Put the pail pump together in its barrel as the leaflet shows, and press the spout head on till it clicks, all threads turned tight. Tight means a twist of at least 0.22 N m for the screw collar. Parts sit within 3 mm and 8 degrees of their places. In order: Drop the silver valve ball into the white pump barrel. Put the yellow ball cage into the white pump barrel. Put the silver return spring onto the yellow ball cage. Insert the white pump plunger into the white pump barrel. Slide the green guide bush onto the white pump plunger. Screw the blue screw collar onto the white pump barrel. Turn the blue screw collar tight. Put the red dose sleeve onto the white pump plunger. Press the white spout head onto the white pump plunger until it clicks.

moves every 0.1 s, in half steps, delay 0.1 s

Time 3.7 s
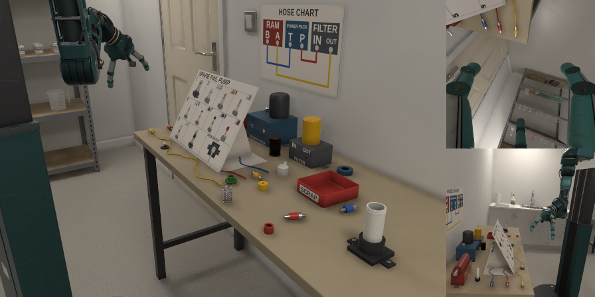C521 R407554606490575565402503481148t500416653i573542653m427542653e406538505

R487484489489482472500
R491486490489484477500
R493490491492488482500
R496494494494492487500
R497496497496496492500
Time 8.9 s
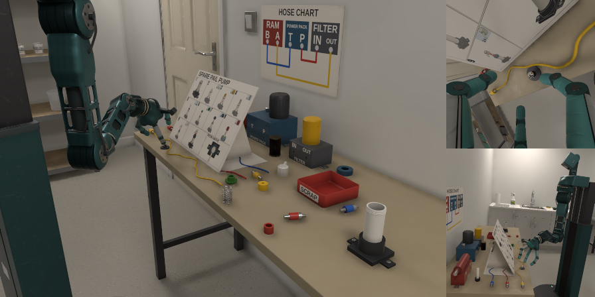C521 R440615598517582555444554437076t500447653i538522653m462522653e407592492

R518510496498494493500t500512500i496498500m504498500
R509504499t500504499i498499499m502499499
Rt500511497i484491495m516491495
Rt500503500i499500500m501500500
Rt500507499i493496498m507496498
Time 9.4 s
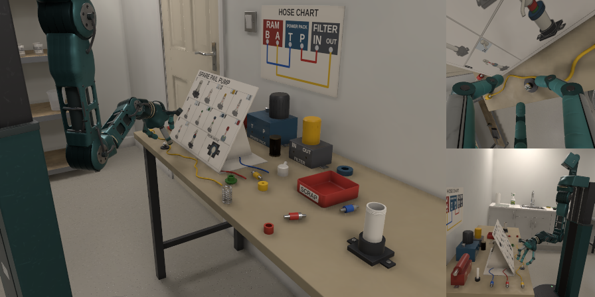C521 R443617597518581555449556435051t500461651i527516651m473516651e407592491

Rt500500501i507504502m493504502
hold
Rt500499501
hold
hold
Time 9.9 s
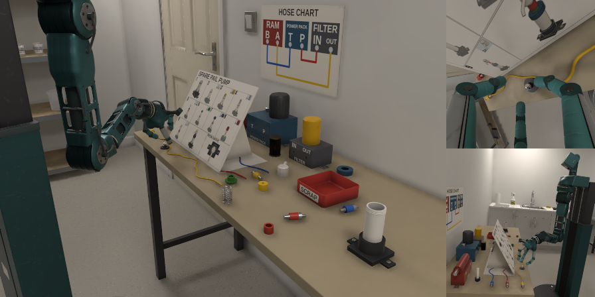C521 R443616597518581555448556435058t500462652i532518652m468518652e407592491

R494496493
R490494488
R488494487
R490496488499500502500
hold
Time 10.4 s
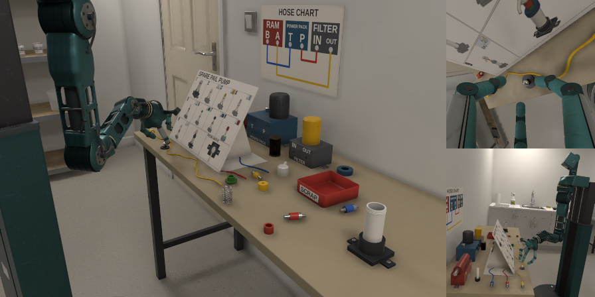C521 R441615595518581555448556435058t500462653i532519652m468519652e407592489

R497500497
hold
hold
hold
R502504505489498502500t500505500i496498500m504498500
R505508510476498506500
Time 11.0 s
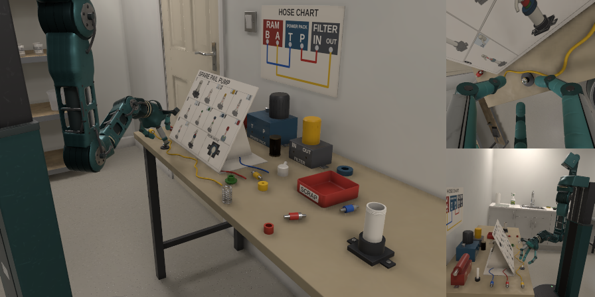C521 R441616594517583553448553433057t500463653i532518652m468518652e407592490

R505508515469498510500t500505500i496498500m504498500
R505510515464498510500t500505500i496498500m504498500
R505510515462496511500t500505500i496498500m504498500
R503510514462496511500t500505500i496498500m504498500
R504510512462496511500t500505500i496498500m504498500
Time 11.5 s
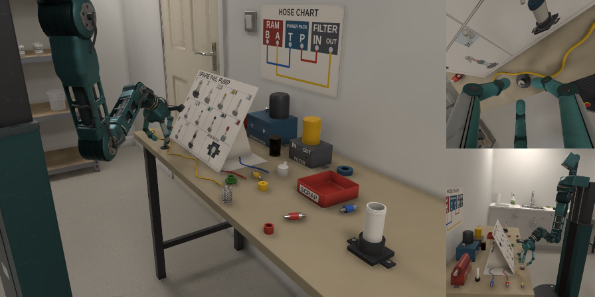C521 R442619597508597524446525419042t500472652i526515652m474515652e412590509

R505512510463496512500t500505500i496498500m504498500
R503516510469498510500t500505500i496498500m504498500
R502518507476498508500t500505500i496498500m504498500
R500520504t500505500i496498500m504498500
R502518501t500505500i496498500m504498500
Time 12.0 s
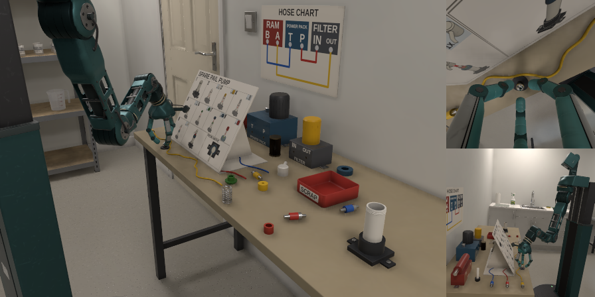C521 R442623599500600500448500415029t500479652i520512652m480512652e416586523

R501512498500500500500t500505500i496498500m504498500
Rt500505500i496498500m504498500
Rt500505500i496498500m504498500
Rt500505500i496497500m504497500
Rt500505500i496497500m504497500
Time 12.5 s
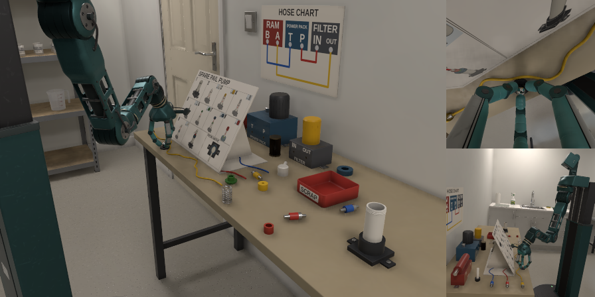C521 R442625599500600500448500415015t500487653i515509653m485509653e416586523

R500500500t500505500i496497500m505497500
Rt500501499i499499499m501499499
Rt500505497i494497496m506496496
R500500500t500509495i489494494m512493493
R500486500t500512494i486492492m515491492
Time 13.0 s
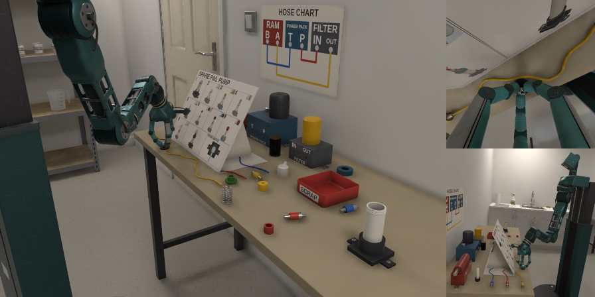C521 R442625599500600500448500415011t500489652i513507652m486508652e416586523

R503468497501502498500m514492492
R514452480509508493500
R527448457518514487500t500507497i491495496m510494495
R541460436523518485500t500507496i490495495
R548476428523522483500t500509495i489494494m512493493
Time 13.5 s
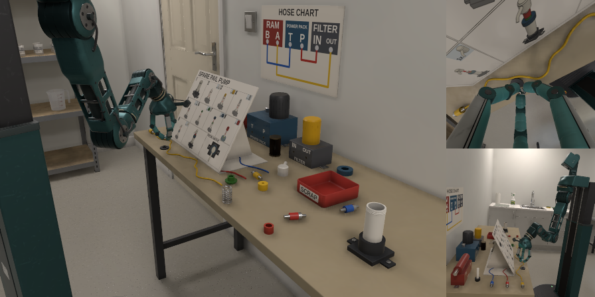C521 R447614591508599511441513420011t500489652i513507652m487508652e415589515

R549486427523524483500t500510495i487493493m513492493
R549486427523526483500t500510495m514492492
R550486429523526485500
R550488429525526486500
R548488428524526488500
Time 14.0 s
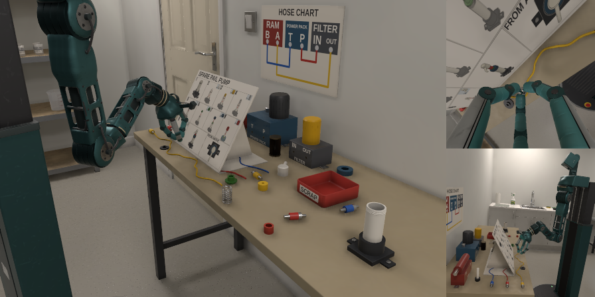C521 R461610573525593528428538441010t500489652i513507652m487508652e408592493

R548488428524526488500
R548488428526526488500
R551488427523528489500t500509496i488493494m513493493
R554486424515532493500t500510495i487493493m514492492
R558482419508536496500t500508496i489494494m512493494
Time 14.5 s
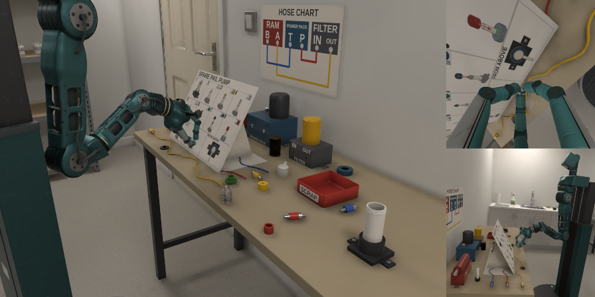C521 R475606554541583538421553470010t500489652i513507652m487508652e397591480

R562482414504538500500t500510495i488493493m513492492
R562482414502538501500i487493493m514492492
R563482413499538502500
R560482409499538502500
R556482408502538501500
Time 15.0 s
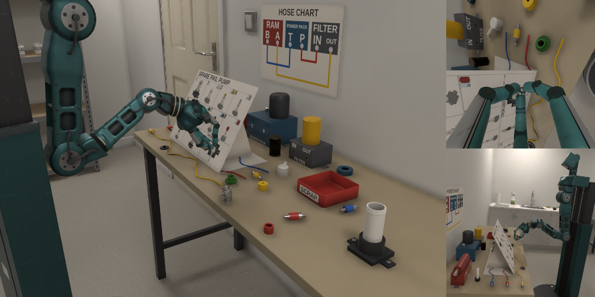C521 R491602531551582524415553499010t500489652i513507652m487508652e396591485

R552480406502538501500
R549480405500538500500
R546480402500538500500
R542482400500536500500
R538480399502536501500
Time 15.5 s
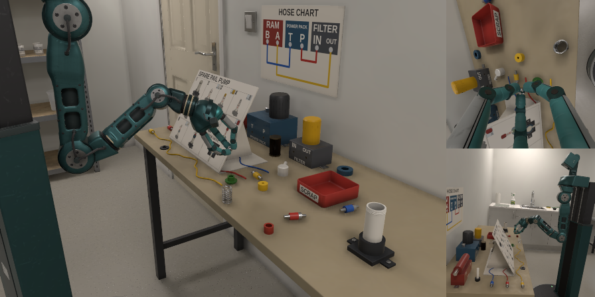C521 R504597506556582508419552528010t500489652i513507652m487508652e402592491

R534480399502536501500
R529480400500534500500
R521482410500530500500
R516484423500524500500
R512490447500516500500t500508496i489494494m512493494
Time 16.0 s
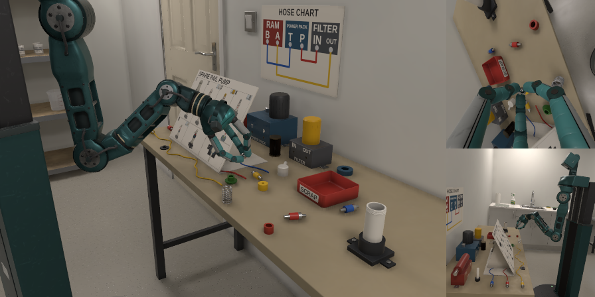C521 R511592481556583494430551550010t500489652i513507652m487508652e413592493

R506494468500510500500t500507497i491495496m510494495
R501496485
R500498496498502499500i491495495
hold
hold
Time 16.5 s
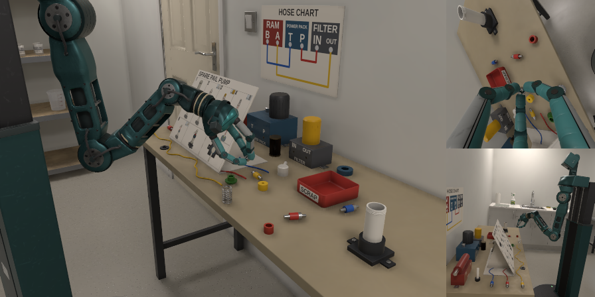C521 R512591476556582491433551553011t500489653i513507652m487508652e414592492

B501500500
B507500498
B519500494
B534500489
B547499485
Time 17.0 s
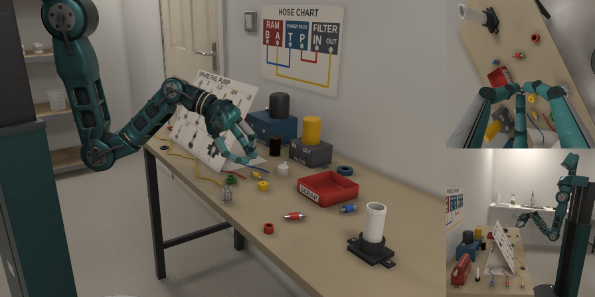C521 R516591479556582491433552554011t500489652i513507652m487508652e420592497

B556499481
B562499480
B564499481
B563499480
B559499482
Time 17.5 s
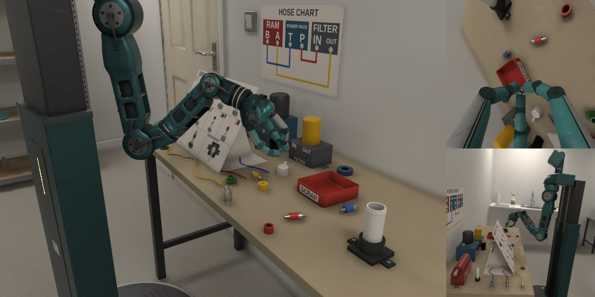C521 R540591492555582487437552558011t500489652i513507652m487508652e445592516

B551499484
B539499488
B525500492
B512500498
hold
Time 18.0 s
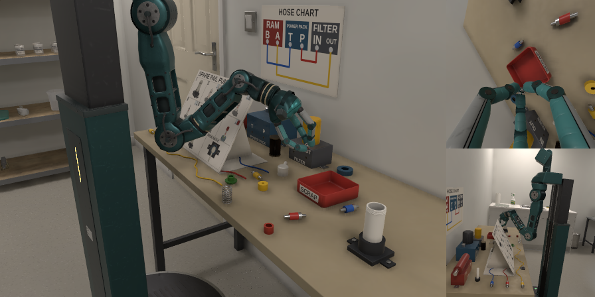C521 R555591498554583484439551561011t500489652i513507652m487508652e460592526

hold
hold
R502500500
hold
hold
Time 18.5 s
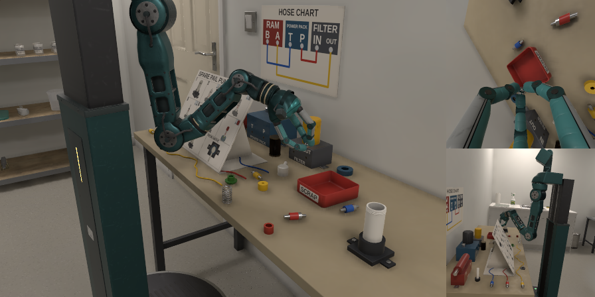C521 R554591498554582484439551561011t500489652i513507652m487508652e459592526

hold
R503500486497502495500
R509500469496504493500
R516502444495506497500
R523500421494508501500
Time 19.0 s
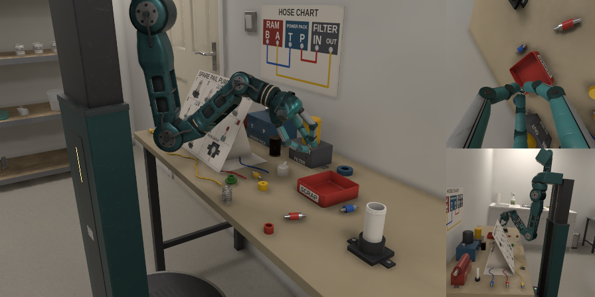C521 R556591492556580481442555561011t500489652i513507652m487508652e460592525

R531500407498510508500
R532500401504510517500
R533498397510508525500t500508496i489495495m512493494
R533498397512508528500t500509495i488494494m513492493
R533498397514508528500t500511494i487493493m514492492
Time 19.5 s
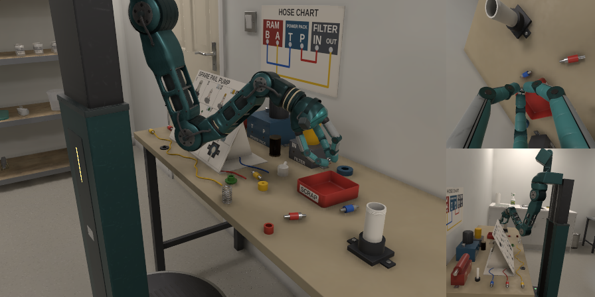C521 R564592466541589481439542567011t500489652i513507652m487508652e482586513

R533500399516508528500
R533498399516510528500t500510495
R533500399514510528500i487493493
R531500405512508528500
R530500411512506526500
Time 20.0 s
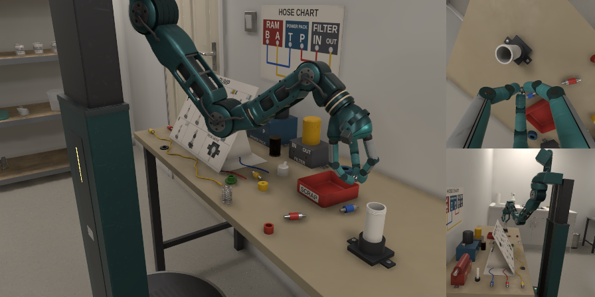C521 R572592440515599492437516576010t500489652i513507652m487508652e503567492

R525506424511506521500
R519516437510506519500
R514524460507504514500
R508524483
R502520499500502502500
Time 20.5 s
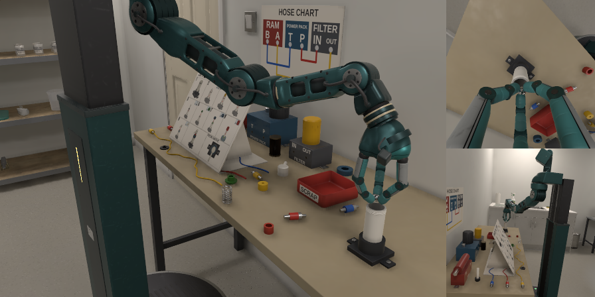C521 R576596426500600501439499579010t500489652i513507652m487508652e513546480

Rt500508496i489495494m512493493
Rt500506496i491496495m510494494
Ri491496495
Rt500507497i491496496
Ri491496496
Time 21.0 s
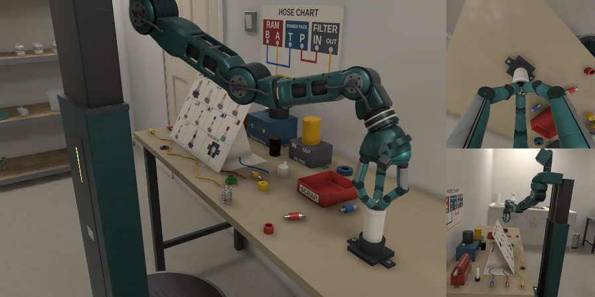C521 R576597427500600500440500580011t500489652i513507652m487508652e513546481

hold
Ri490496495
Ri491496495m510495495
Rt500503498i495498498m505497498
Rt500499500i500500501m500500501
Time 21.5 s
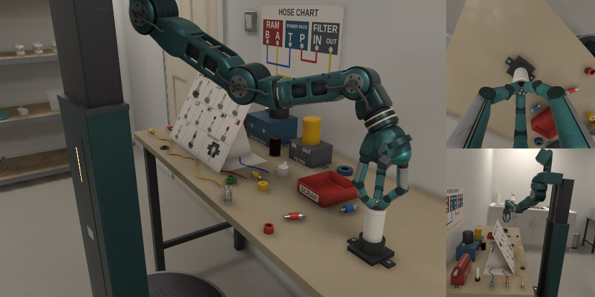C521 R576597427500600500440500580011t500489652i513507652m487508652e513546481

R500498500i501501500m499500500
R500496500t500498500i502501500m499501499
R497488503499500498500t500498500i502501499m498501499
R494476509497500495500t500497500i503502500m497502500
R486474523494500492500t500489500i507504500m492504500
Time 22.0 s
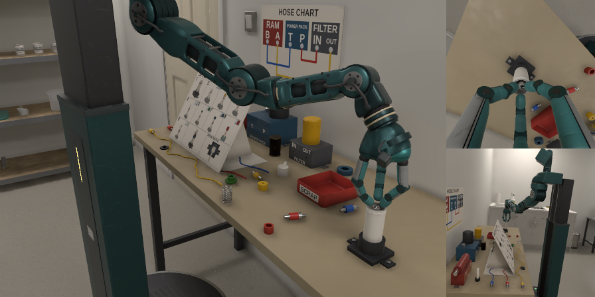C521 R576595427501600499440502580017t500486653i516509652m484509652e512548481

R476480541491500487500t500485500i512507500m488507500
R466488554490500483500t500481500i515509500m485509500
R457492566488502481500t500487500i510506500m490506500
R450494578487502476500m495503500
R443500589486502474500
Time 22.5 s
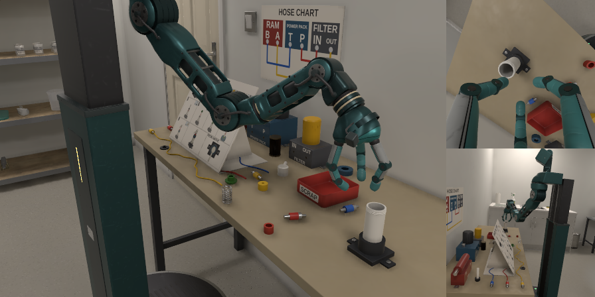C521 R567591441518598488442520579053t500465653i530517652m469518652e499571495

R440506595484502473500
R440512597484500472500
R440518597484500472500
R441522593489502479500
R443526591498502493500
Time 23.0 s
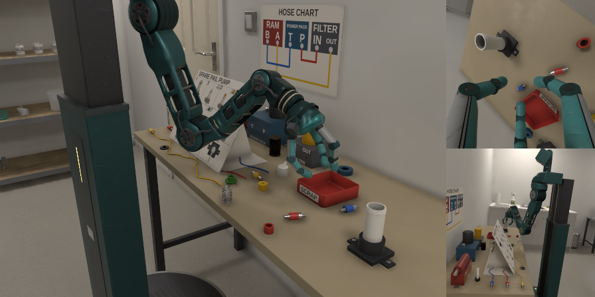C521 R552593465540588475451544575054t500465653i530518652m469518652e472589517

R448530588506502508500
R451536585514502520500
R453542583516502527500
R453548583517500531500
R452552581519500531500
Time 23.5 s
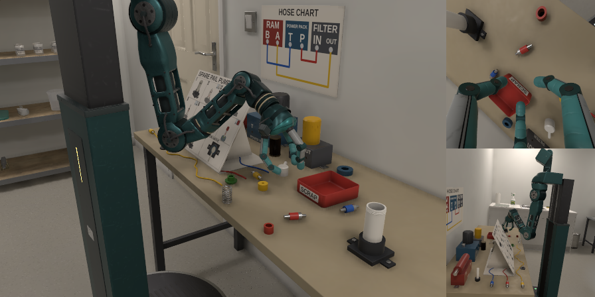C521 R538603488526595483446528579054t500465653i531518652m469518652e462592525

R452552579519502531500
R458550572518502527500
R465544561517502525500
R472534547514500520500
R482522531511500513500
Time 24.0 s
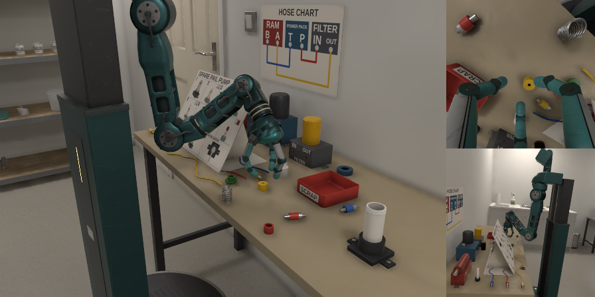C521 R527615505503600497444504583054t500465653i531518652m469518652e459592526

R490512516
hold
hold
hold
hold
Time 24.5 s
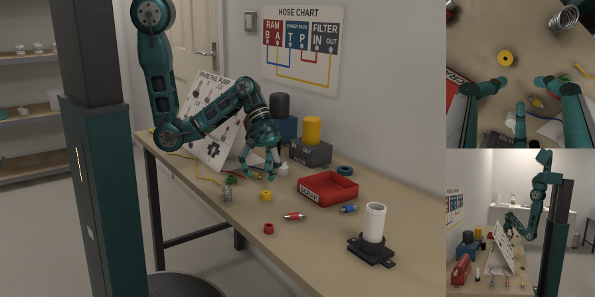C521 R525617507501600500444500583054t500465653i531518652m469518652e458592526

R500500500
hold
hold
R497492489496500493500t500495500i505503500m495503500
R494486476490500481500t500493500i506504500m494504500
